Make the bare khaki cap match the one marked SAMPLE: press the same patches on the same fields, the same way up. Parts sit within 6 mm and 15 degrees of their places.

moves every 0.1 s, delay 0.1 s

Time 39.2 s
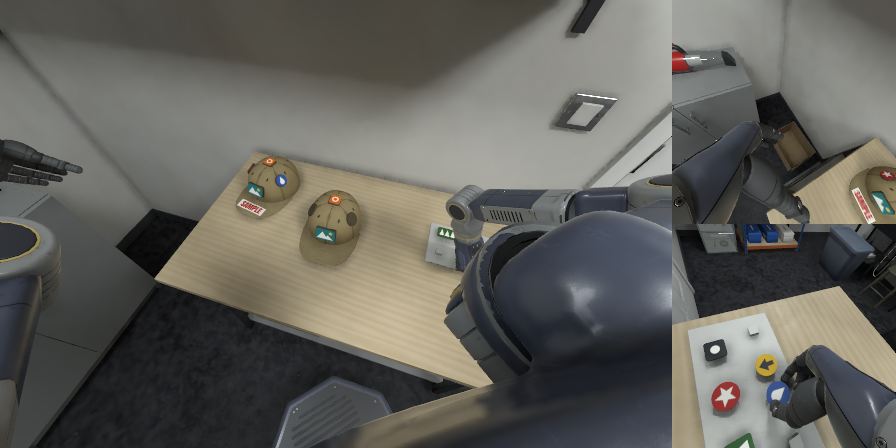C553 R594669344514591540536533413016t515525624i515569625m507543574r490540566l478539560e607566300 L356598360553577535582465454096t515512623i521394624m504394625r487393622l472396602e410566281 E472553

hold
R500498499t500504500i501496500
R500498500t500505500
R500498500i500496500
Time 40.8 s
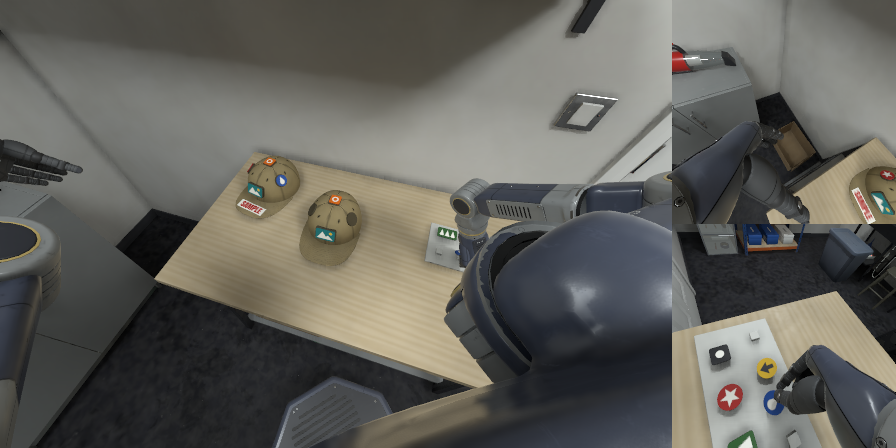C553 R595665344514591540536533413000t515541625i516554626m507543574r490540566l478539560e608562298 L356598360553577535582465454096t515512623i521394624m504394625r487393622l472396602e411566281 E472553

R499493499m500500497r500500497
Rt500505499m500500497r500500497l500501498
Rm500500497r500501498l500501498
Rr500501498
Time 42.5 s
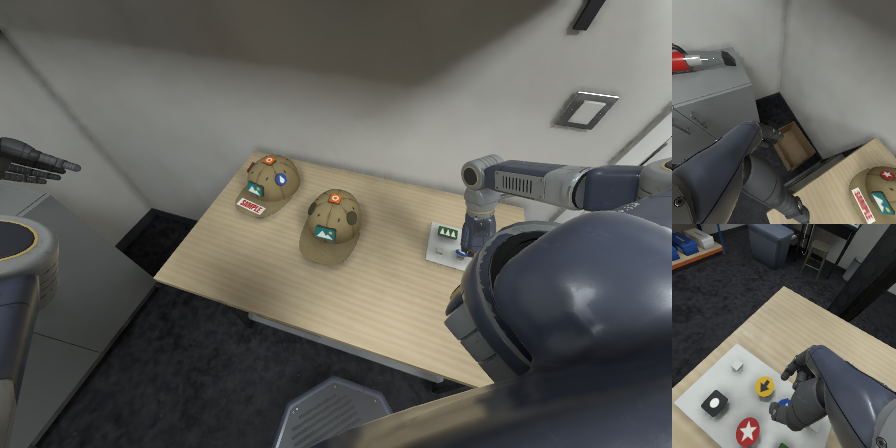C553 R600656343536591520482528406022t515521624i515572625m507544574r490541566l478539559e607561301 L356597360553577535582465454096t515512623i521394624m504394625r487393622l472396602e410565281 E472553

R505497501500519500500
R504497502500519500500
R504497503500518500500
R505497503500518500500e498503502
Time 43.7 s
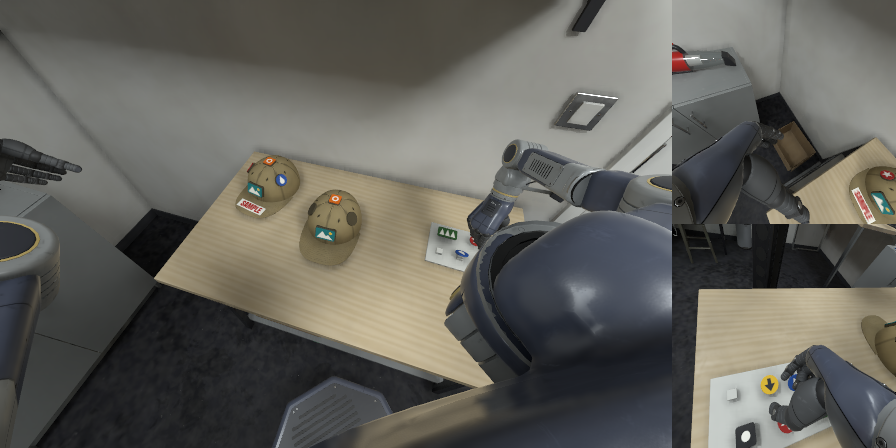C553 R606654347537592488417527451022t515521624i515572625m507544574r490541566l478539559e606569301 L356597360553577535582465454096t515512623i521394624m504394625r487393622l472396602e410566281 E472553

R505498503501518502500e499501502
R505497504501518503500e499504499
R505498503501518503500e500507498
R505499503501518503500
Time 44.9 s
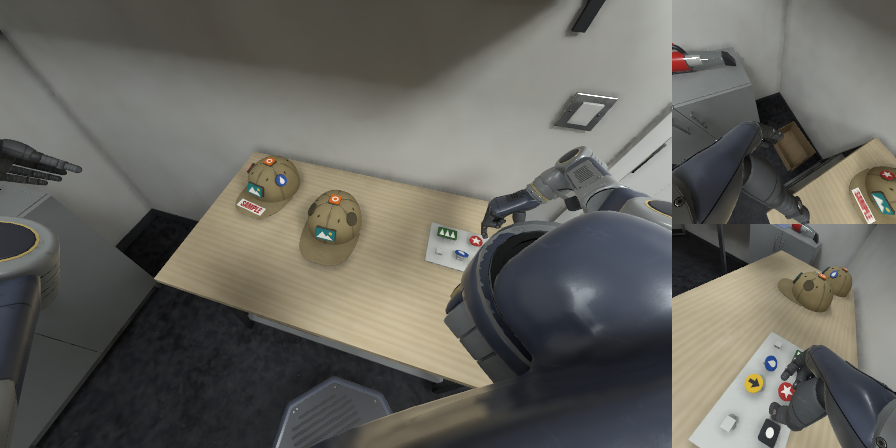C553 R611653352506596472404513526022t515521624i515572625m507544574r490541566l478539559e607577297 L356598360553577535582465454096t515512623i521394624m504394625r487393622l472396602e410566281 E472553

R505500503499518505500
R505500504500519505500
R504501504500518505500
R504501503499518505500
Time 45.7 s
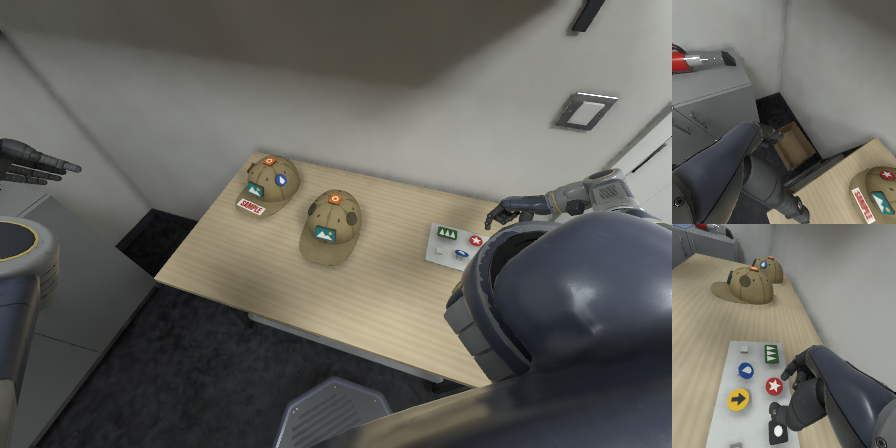C553 R614654357475594476434502575022t515521624i515572625m507544574r490541566l478539559e608582291 L356597360553577535582465454096t515512623i521394624m504394625r487393622l472396602e410566281 E472553

R502503502498519506500
R502504501498518505500
R501504501498516505500
R500503501498514505500
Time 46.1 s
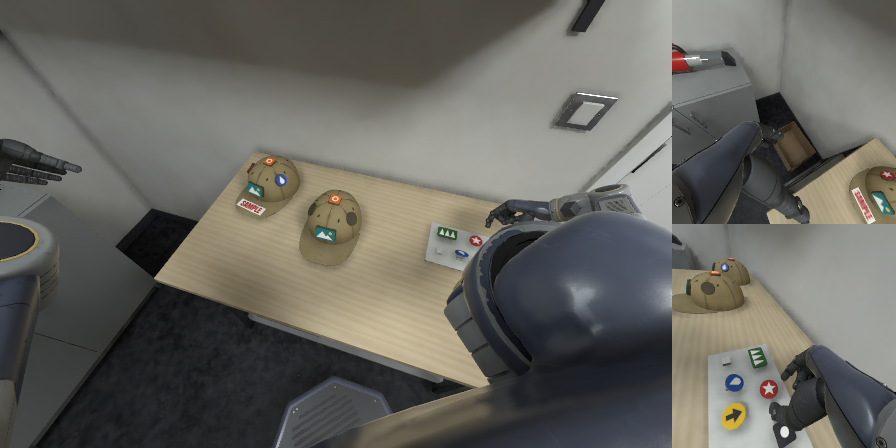C553 R615656359461590482458499591022t515521624i515572625m507544574r490541566l478539559e609584286 L356597360553577535582465454096t515512623i521394624m504394625r487393622l472396602e410566281 E472553

R500502500499510504500
R500500499499505502500
hold
hold
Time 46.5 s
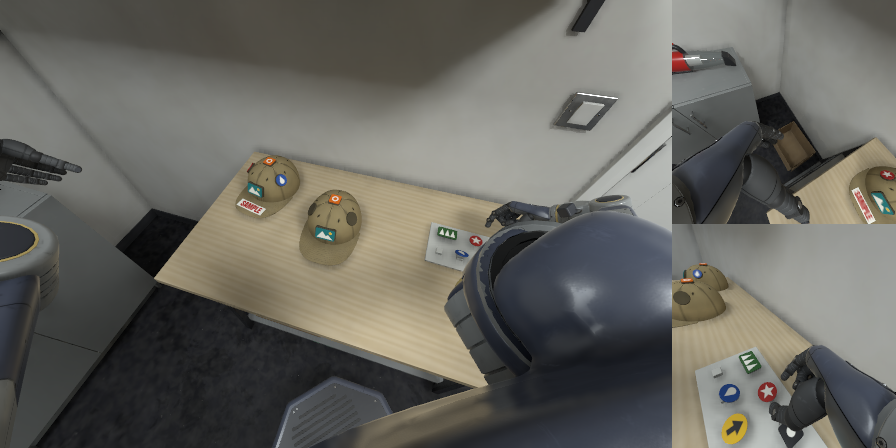C553 R615657359453587486472500596022t515521624i515572625m507544574r490541566l478539559e609586283 L356597360553577535582465454096t515512623i521394624m504394625r487393622l472396602e410566281 E472553

hold
R500499499501500500500
hold
hold
hold
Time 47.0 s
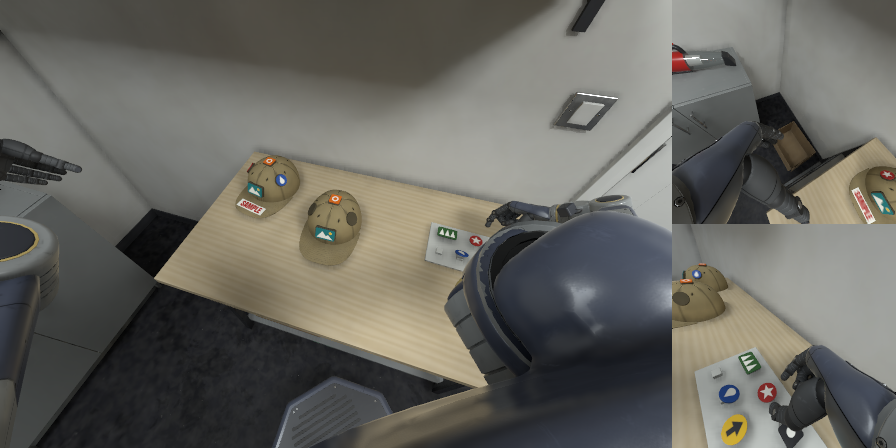C553 R615657359453587487472499596022t515521624i515572625m507544574r490541566l478539559e609586283 L356597360553577535582465454096t515512623i521394624m504394625r487393622l472396602e410566281 E472553

hold
R499499499e497508499
Re495514498
Re493516499
Re493515500
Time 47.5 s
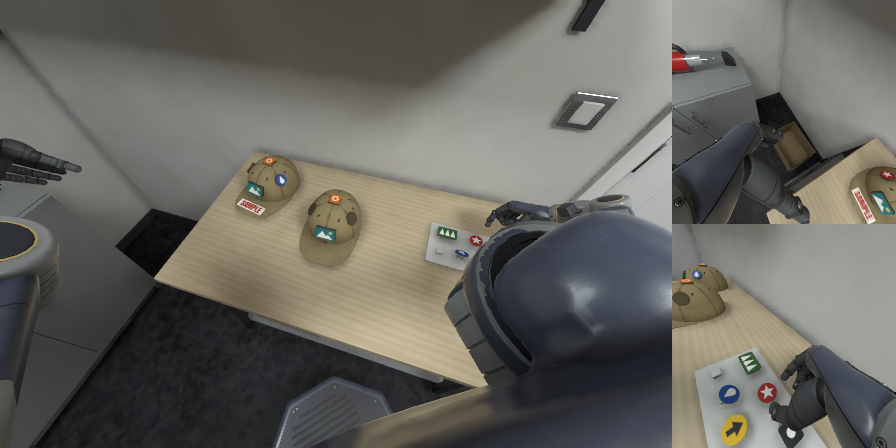C553 R615657359453587487472499596022t515521624i515572625m507544574r490541566l478539559e608589282 L356597360553577535582465454096t515512623i521394624m504394625r487393622l472396602e410566281 E472553

Re492514502
Re492514503
Re491513504
Re491513504
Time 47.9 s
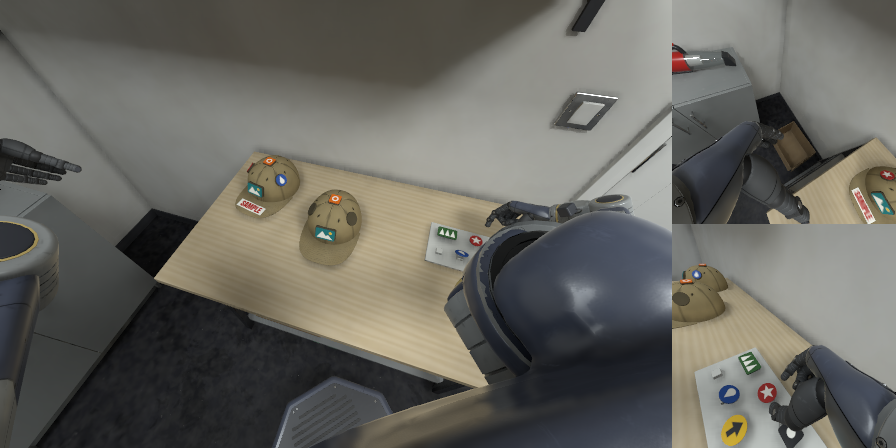C553 R615657360453587487472499596022t515521624i515572625m507544574r490541566l478539559e605596282 L356597360553577535582465454096t515512623i521394624m504394625r487393622l472396602e410566281 E472553

Re491512505
Re491512506
Re490511507
Re490510508
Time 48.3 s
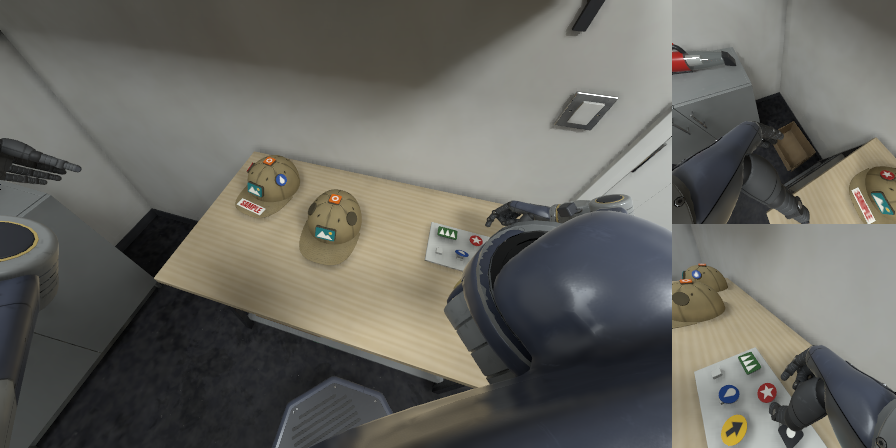C553 R615657360453587487472499596022t515521624i515572625m507544574r490541566l478539559e601601284 L356597360553577535582465454096t515512623i521394624m504394625r487393622l472396602e410566281 E472553

Re490509509
Re491507508
hold
hold
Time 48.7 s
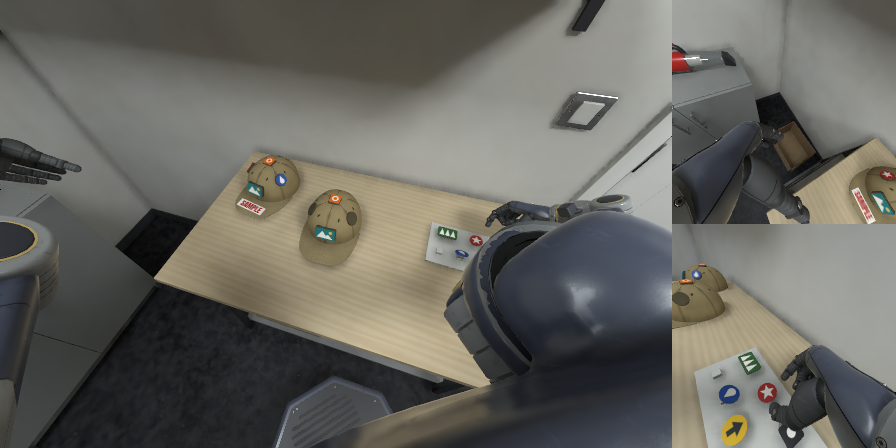C553 R615657359453587487472499596022t515521624i515572625m507544574r490541566l478539559e597605287 L356597360553577535582465454096t515512623i521394624m504394625r487393622l472396602e410566281 E472553

hold
R491508499t500501500
R482517500t500505500i500496500m500500499r500500499l501500499
R482520500500501499500t500503500i500497500m500500501r500499500l501500500
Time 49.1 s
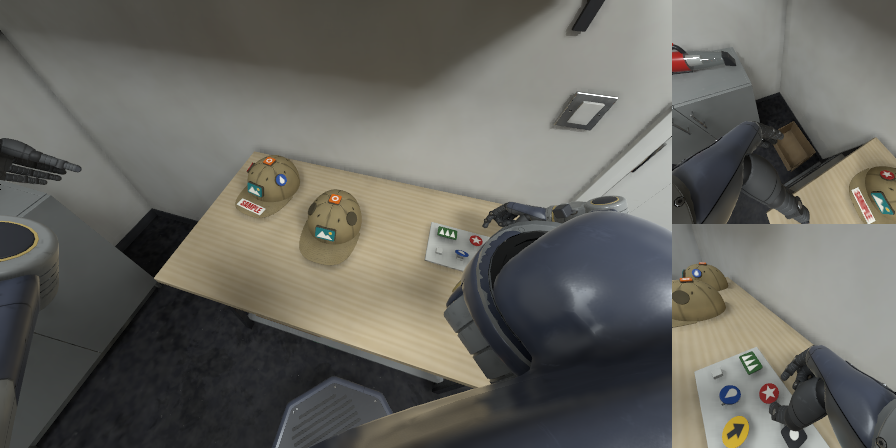C553 R612660360453587487472499596022t515522624i515572625m507544574r490541566l478539559e596607287 L356597360553577535582465454096t515512623i521394624m504394625r487393622l472396602e410566281 E472553

R488517501500501499500m499500500
R494513500t500504499i500496499m500500498r500500498l500500499
R497510499t500501500i500498500m499500500r499500500l500500501
Rt500503500i500497500m500500498r500501498l500500499
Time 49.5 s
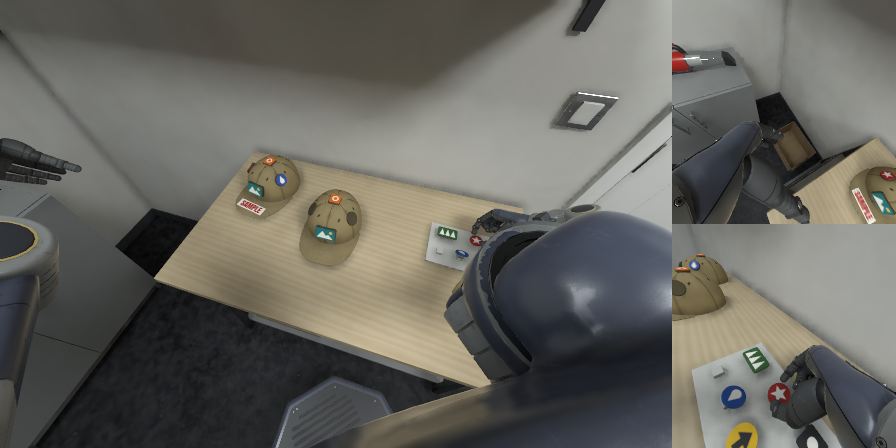C553 R608667360453588487473500596015t515526624i516568625m506544573r490540565l479539559e592611286 L356597360553577535582465454096t515512623i521394624m504394625r487393622l472396602e410566281 E472553

R499501499t500502500i500498500m500500498r500501498l500501498
Rt500498500i499501500m500500502r500500501l500500501
Rm500500502
Rr500500502l500500502
Rt500503500i500497500m500500501r500500501
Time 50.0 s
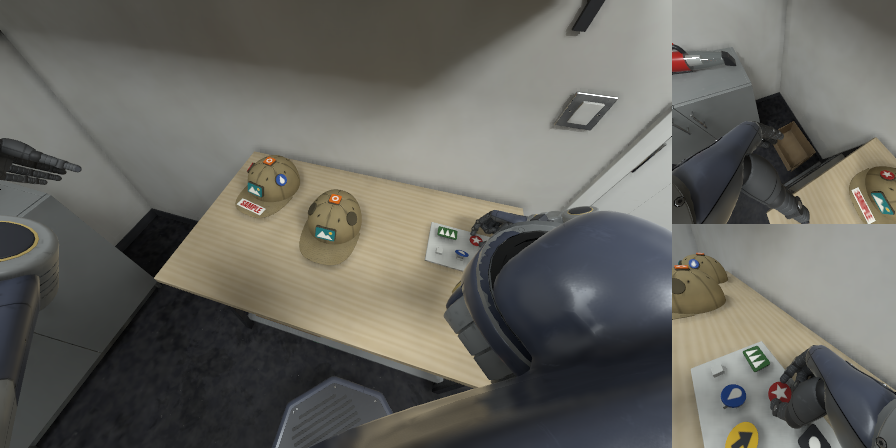C553 R608668360453588487473500596015t515526624i515568625m506543573r490540565l479539559e592611286 L356597360553577535582465454096t515512623i521394624m504394625r487393622l472396602e410566281 E472553

Ri500496500
Ri500496500
Rt499504500i500495500
Ri500495500
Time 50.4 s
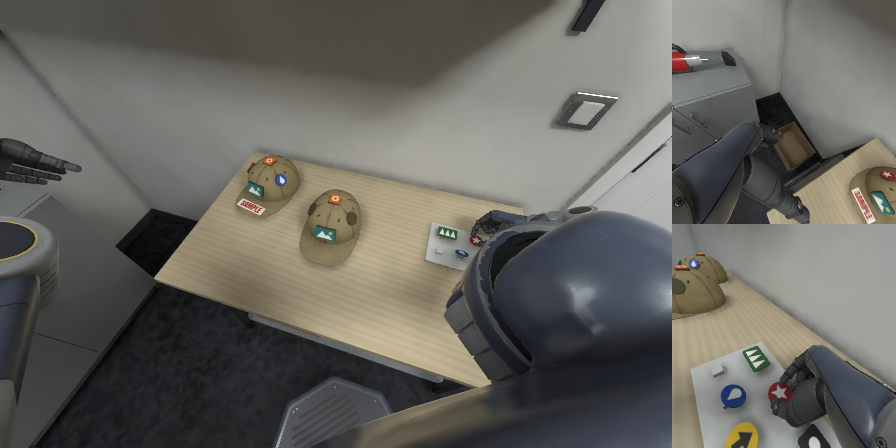C553 R608668360453588487473500596012t515528624i515566625m506543574r490540566l478540560e592611286 L356597360553577535582465454096t515512623i521394624m504394625r487393622l472396602e410566281 E472553

R500499499t500503500i501495500
Rt500502500i500497499
Rt500503499i500496498m500500498r500500498l501500498
R499499498i500496498m500500497r500500497
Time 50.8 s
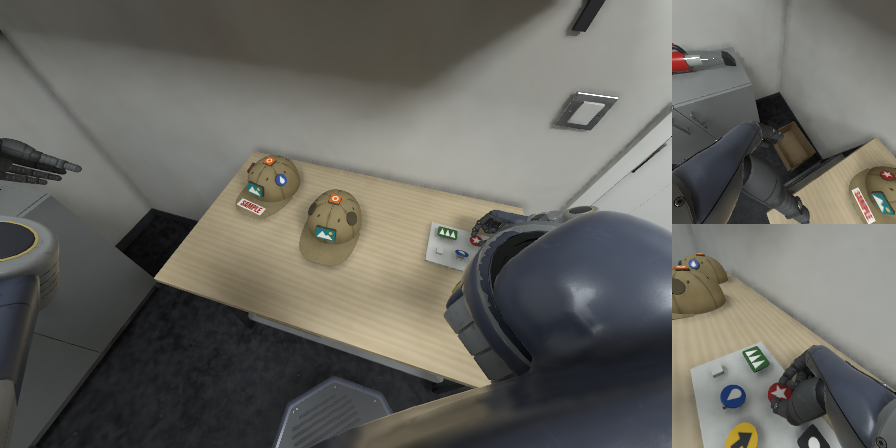C553 R608667360453588487473500596010t515529625i515564626m506543574r490540566l478540560e592611286 L356597360553577535582465454096t515512623i521394624m504394625r487393622l472396602e410566281 E472553

R499498498l500500497
Rm500500497r500500497
R500495499
R500490499m500500497r500501498l500500498
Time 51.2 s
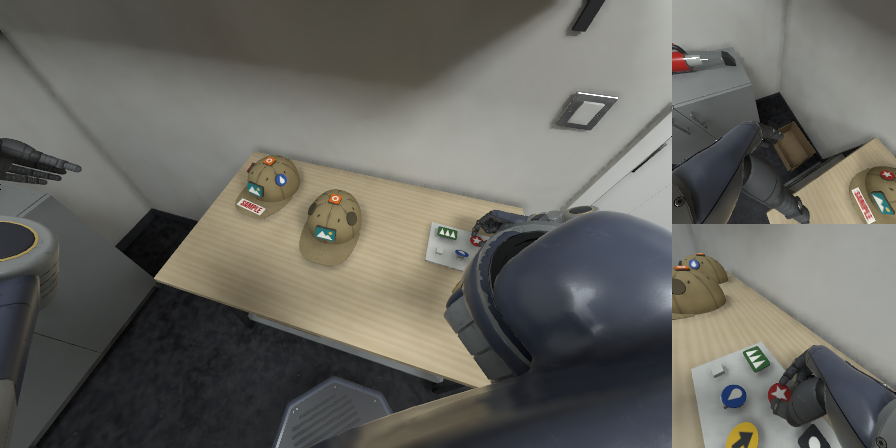C553 R608667360453588487473500596011t515528624i515563625m506543571r490540563l478540557e592611286 L356597360553577535582465454096t515512623i521394624m504394625r487393622l472396602e410566281 E472553

R500480499
R499474499
R499481499
hold
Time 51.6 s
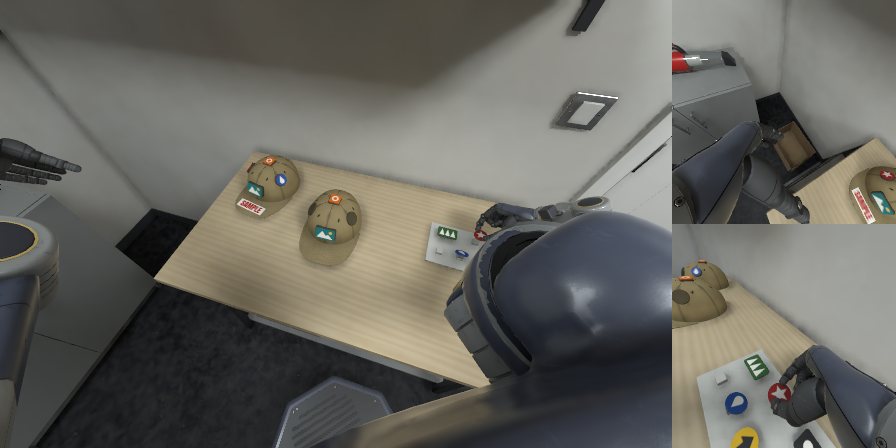C553 R608659360454588487473500596011t515528624i515563625m506543568r490541561l478540555e592612284 L356597360553577535582465454096t515512623i521394624m504394625r487393622l472396602e410566281 E472553

hold
R500499499
R498497500
R491488505500501500500
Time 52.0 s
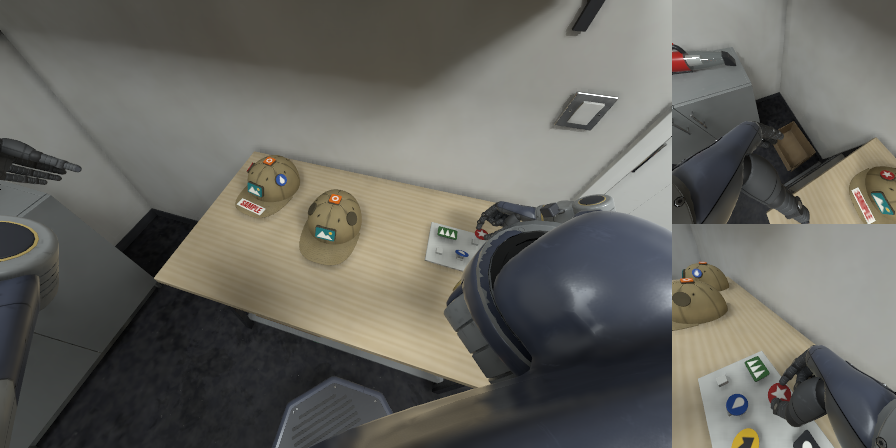C553 R608658360453588487473500596011t515528624i515563625m506543568r490541561l478540555e593611284 L356597360553577535582465454096t515512623i521394624m504394625r487393622l472396602e410566281 E472553

R481478512500503499500
R471471516500505497500
R463468517501506495500
R458469515501506495500e489511494
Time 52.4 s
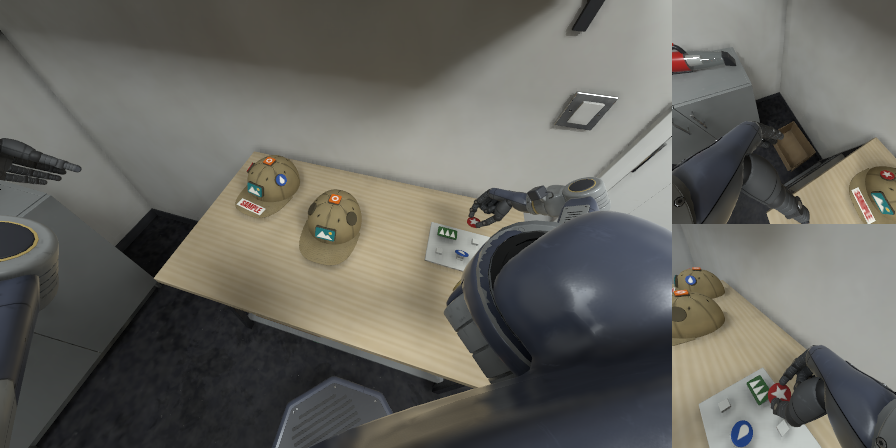C553 R598649366456589489478501598011t515528624i515563625m506543568r490541561l478540555e590614283 L356597360553577535582465454096t515512623i521394624m504394625r487393622l472396602e410566281 E472553

R456471513501506495500e490509496
R455473512502507495500e489509499
R453475510502507495500
R451477509502507495500
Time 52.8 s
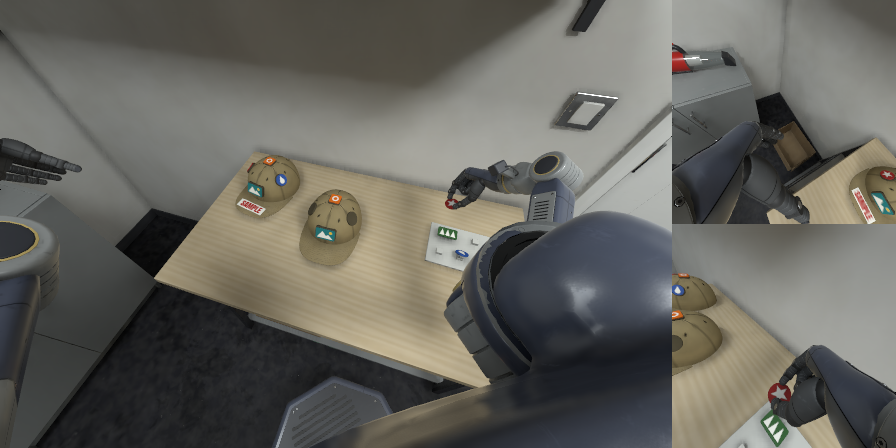C553 R580637373463593495488500599011t515528624i515563625m506543568r490541561l478540555e585619281 L356597360553577535582465454096t515512623i521394624m504394625r487393622l472396602e410566281 E472553

R449478508502507494500
R449480506503508494500
R449482505503508494500
R448484504503508493500e492499516
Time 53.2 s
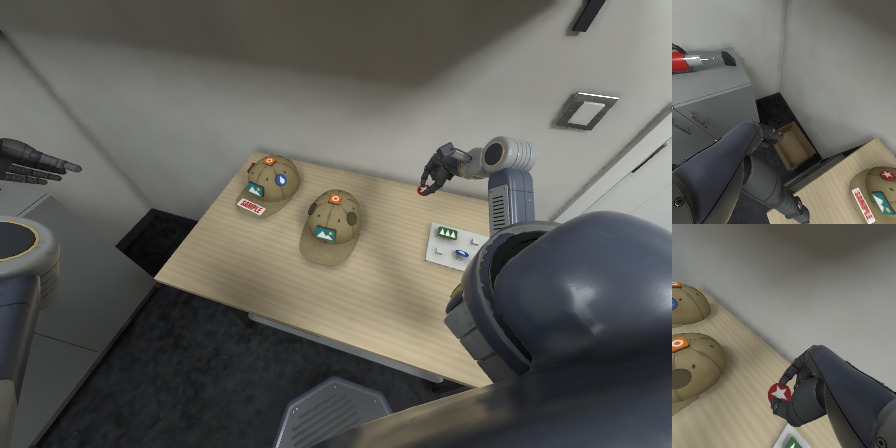C553 R561629377470596501498498600011t515528624i515563625m506543568r490541561l478540555e580622284 L356597360553577535582465454096t515512623i521394624m504394625r487393622l472396602e411566281 E472553

R447485504504509492500e492497521
R447486503505509492500e489496526
R447488502505509492500e486494531
R446490501505510492500e482490536
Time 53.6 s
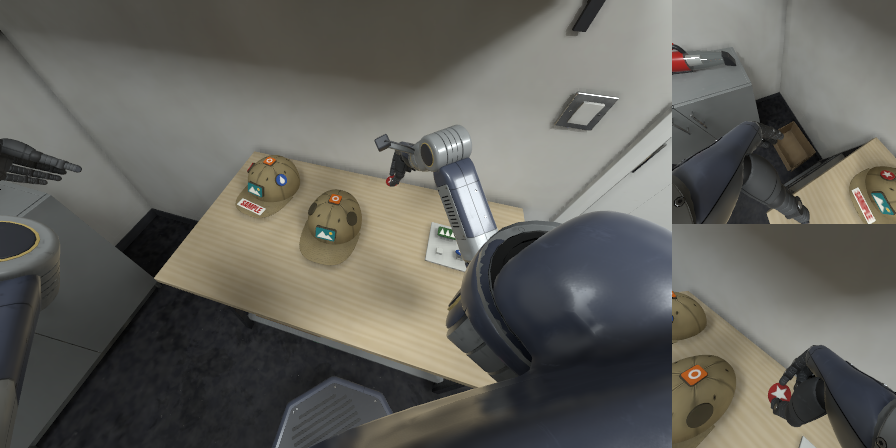C553 R538623379482598510510492599011t515528624i515563625m506543568r490541561l478540555e576621292 L356597360553577535582465454096t515512623i521394624m504394625r487393622l472396602e411566282 E472553

R446492501505511491500
R446494500505511491500
R445496500506511491500
R445499499507511490500e455481538
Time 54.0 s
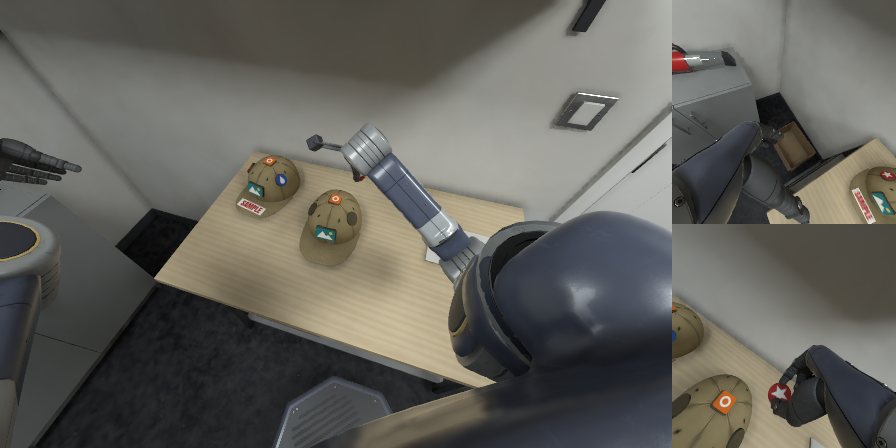C553 R512620381500598520525481595011t515528624i515563625m506543568r490541561l478540555e566616309 L356597360553577535582465454096t515512623i521394624m504394625r487393622l472396602e411566281 E472553

R445502498507511490500e449480533
R445505498507512490500e442481526
R445510497507512489500e436482517
R448518496508512489500e435484507
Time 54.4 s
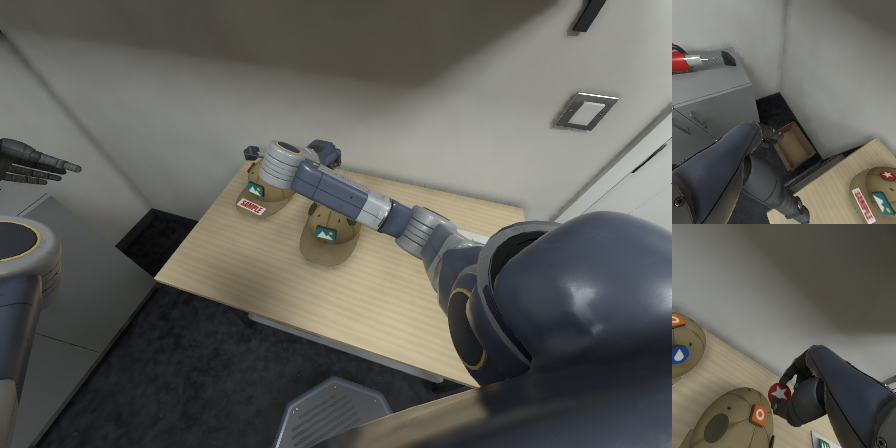C553 R489621381520594528538466586011t515528624i515563625m506543568r490541561l478540555e544609323 L356597360553577535582465454096t515512623i521394624m504394625r487393622l472396602e411566281 E472553

R454526496508512490500
R468533496508512490500
R481539495507511491500
R493540496507511492500
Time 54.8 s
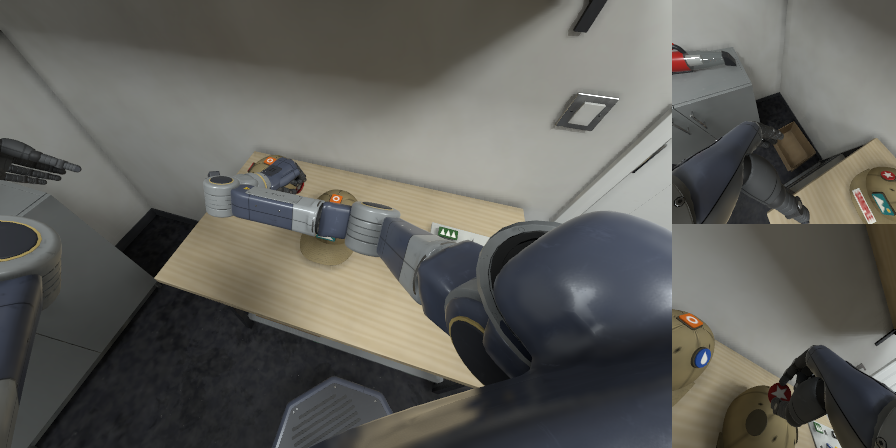C553 R473633380540585533546450573011t515528624i515563625m506543568r490541561l478540555e518603322 L357597360553577535582465454096t515512623i521394624m504394625r487393622l472396602e412566282 E472553

R504537498507510492500
R508526498505507494500
R506512498502503497500
R503503499
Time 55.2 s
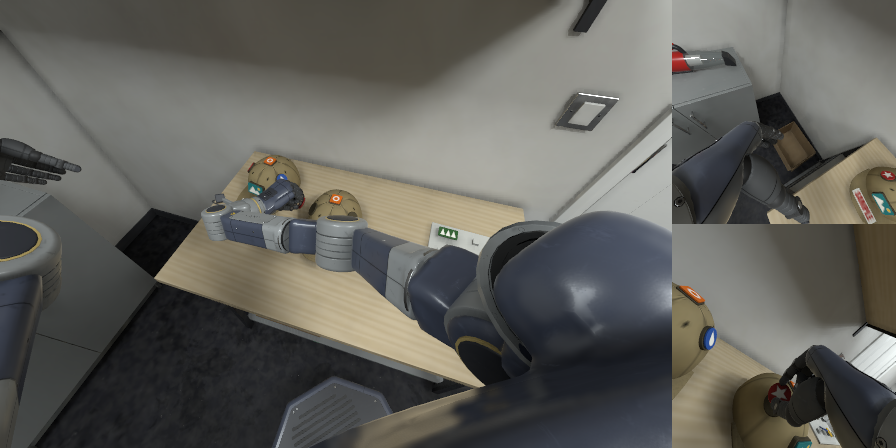C553 R473646379553578534549439563011t515528624i515563625m506543568r490541561l478540555e504603314 L357597360553577535581465454096t515512623i521394624m504394625r487393622l472396602e412566282 E472553

hold
hold
hold
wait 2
R503499499
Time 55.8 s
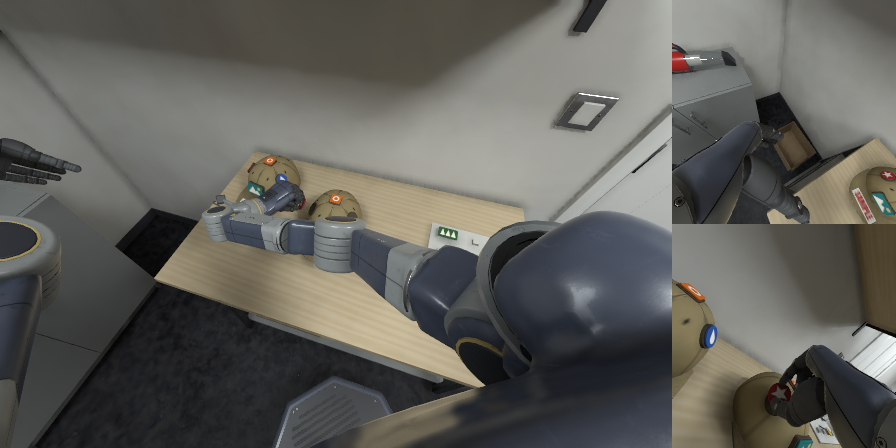C553 R473647379553578534549439563011t515528624i515563625m506543568r490541561l478540555e503603314 L356597360553577535581465454096t515512623i521394624m504394625r487393622l472396602e411566281 E472553

R504499499500501500500
hold
hold
R508505500
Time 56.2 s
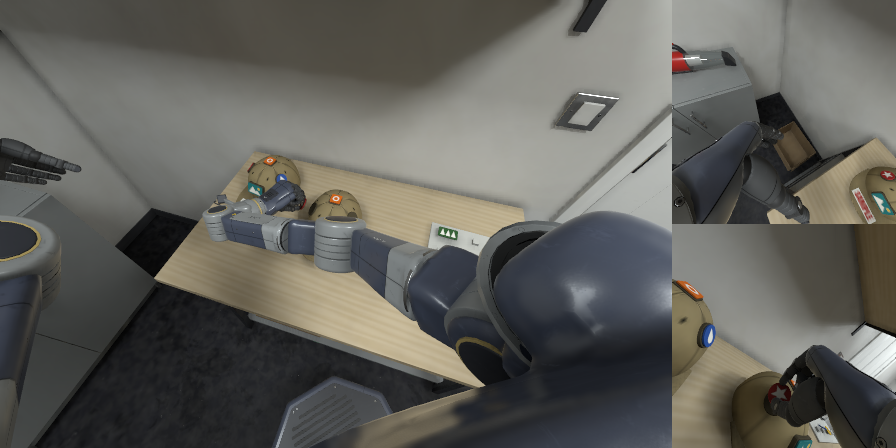C553 R474647379553578534549439562011t515528624i515563625m506543568r490541561l478540555e503603314 L356597360553577535581465454096t515512623i521394624m504394625r487393622l472396602e411566281 E472553

R514511501
R515512501500499501500
R512508500
R510506499
